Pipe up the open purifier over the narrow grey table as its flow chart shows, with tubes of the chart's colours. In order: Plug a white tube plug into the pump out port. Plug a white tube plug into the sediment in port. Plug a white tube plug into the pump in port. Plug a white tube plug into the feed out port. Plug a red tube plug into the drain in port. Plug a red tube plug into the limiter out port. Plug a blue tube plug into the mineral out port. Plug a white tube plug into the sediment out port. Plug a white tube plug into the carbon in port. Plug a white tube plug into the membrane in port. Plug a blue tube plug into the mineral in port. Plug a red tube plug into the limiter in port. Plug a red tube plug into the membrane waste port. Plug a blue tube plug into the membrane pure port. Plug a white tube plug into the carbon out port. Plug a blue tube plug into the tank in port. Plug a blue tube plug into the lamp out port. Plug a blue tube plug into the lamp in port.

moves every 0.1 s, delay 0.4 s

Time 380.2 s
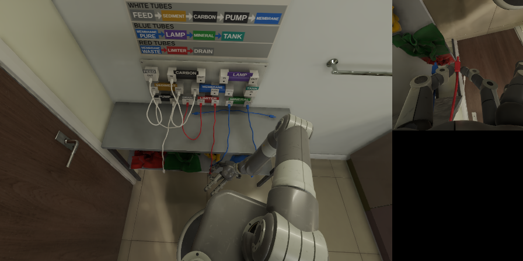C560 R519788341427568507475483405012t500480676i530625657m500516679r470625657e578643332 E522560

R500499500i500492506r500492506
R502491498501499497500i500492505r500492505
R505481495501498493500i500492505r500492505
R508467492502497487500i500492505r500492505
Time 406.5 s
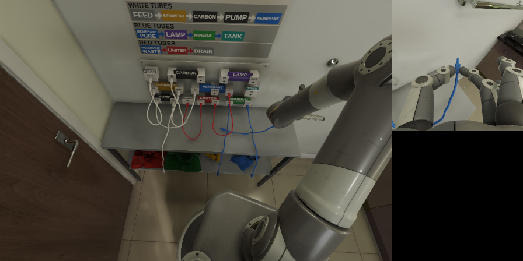C560 R620675391567547558571483432007t500483675i530596676m500514678r470608670e581556311 E522560

R504446497501500499500
R498447493500501499500
R489449487498501500500
R478457480496501502500
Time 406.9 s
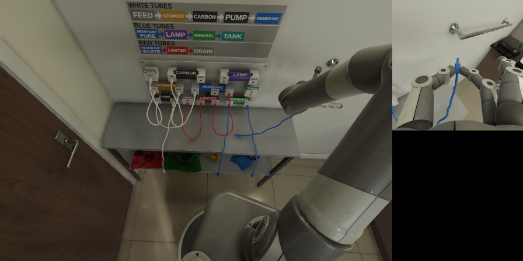C560 R624651391568544559571483431007t500483675i530596676m500514678r470608670e574540297 E522560

R469466475494501503500
R462478472492501504500
R457488471491501505500
R456493470491502505500
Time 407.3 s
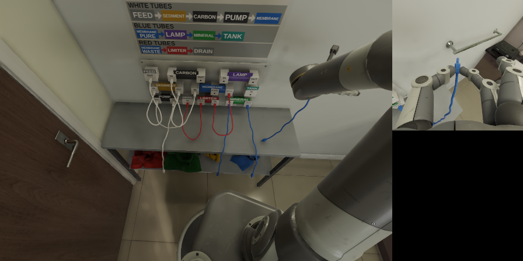C560 R621628386568545558570482431007t500483675i530596676m500514678r470608670e562528281 E522560

R456496470491502505500
R455498470490502505500
R455498470490502505500
R455499470490502505500
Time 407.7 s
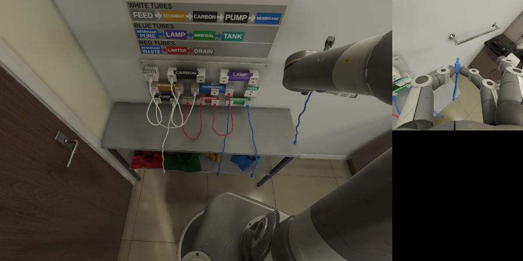C560 R604619374566555552571479433007t500483675i530596676m500514678r470608670e548521263 E522560

R455500471490502505500
R453504474490501505500
R452510477491500505500
R452516482493499504500
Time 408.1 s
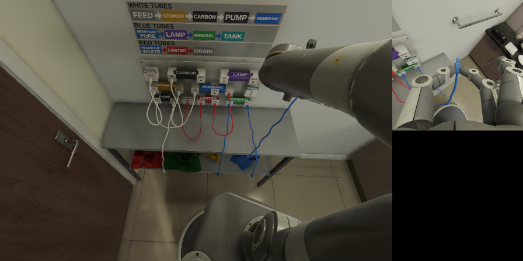C560 R583617360563565543571475434007t500483675i530596676m500514678r470608670e539519249 E522560

R453521486494499503500
R454528492495497503500
R456533498496496502500
R459536503497495502500
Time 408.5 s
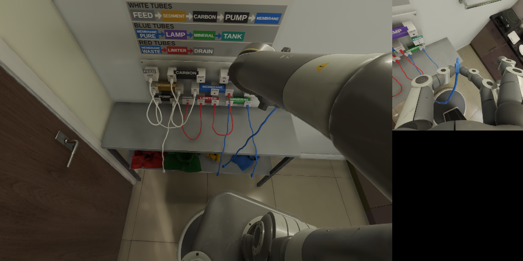C560 R565619350558573535572473436007t500483675i530596676m500514678r470608670e535519241 E522560

R461538507499494502500
R465540511500493502500
R468541516501492503500e507512555
R472541521502491504500
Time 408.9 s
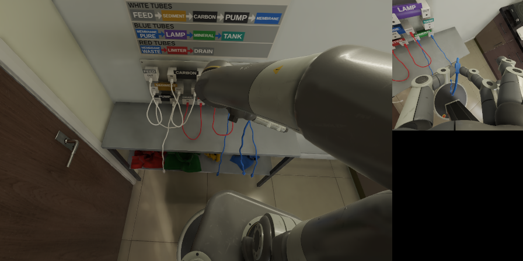C560 R542632346554577533576471442007t500483675i530596676m500514678r470608670e537519250 E522560

R477541525503490504500
R481540529504490505500
R484539533505489505500
R489537537505489506500
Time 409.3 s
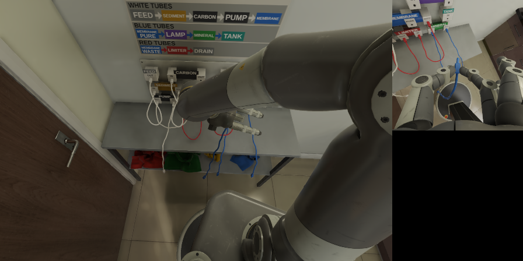C560 R527650352548579539583473451007t500483675i530596676m500514678r470608670e539523273 E522560

R494536540505489507500e513526539
R497535541505489507500e518528537
R499534541505489507500e520530534
R500532543504489507500e522532532
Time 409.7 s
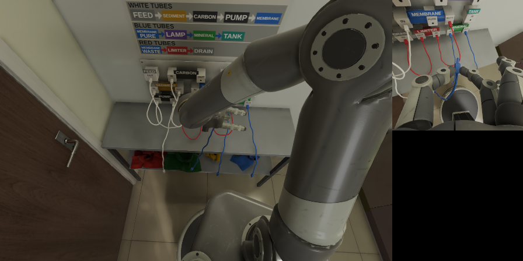C560 R519666364539579548590480461007t500483675i530596676m500514678r470608670e540532295 E522560

R501531544504490506500e524534530
R505527547503492505500
R508522548503494504500
R510515541
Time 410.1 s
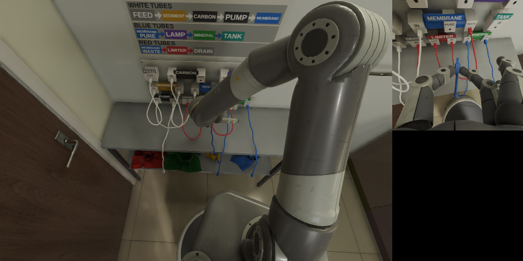C560 R516684385521578559597492477007t500483675i530596676m500514678r470608670e546545312 E522560

R510509531501498501500
R507503520
R505501511
R503500505
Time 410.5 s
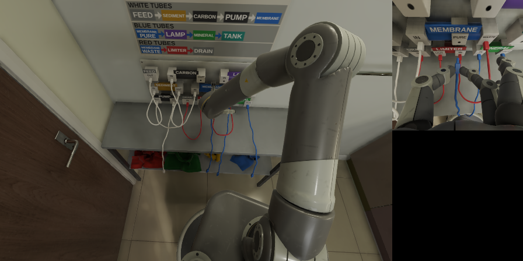C560 R517695405510577563599499487007t500483675i530596676m500514678r470608670e554560324 E522560

hold
hold
hold
hold
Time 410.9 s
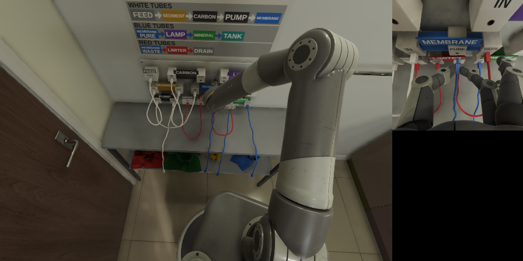C560 R519697412508577563599499488007t500483675i530596676m500514678r470608670e556564327 E522560

hold
hold
R500500500
hold
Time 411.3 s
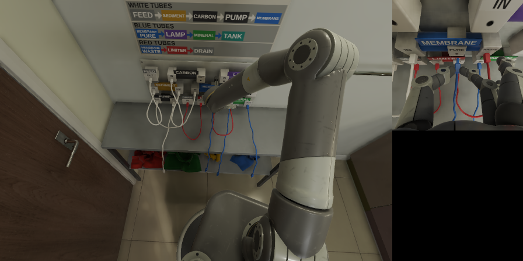C560 R520697413508577564599499488007t500483675i530596676m500514678r470608670e556564327 E522560

hold
R499500504496502501500
R498499508493504501500
R497498508495503501500
R499499505
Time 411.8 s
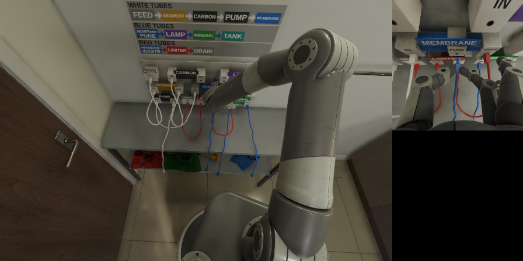C560 R520697413508577564599499488007t500483675i530596676m500514678r470608670e556565327 E522560

R501500505
R501500507
hold
hold
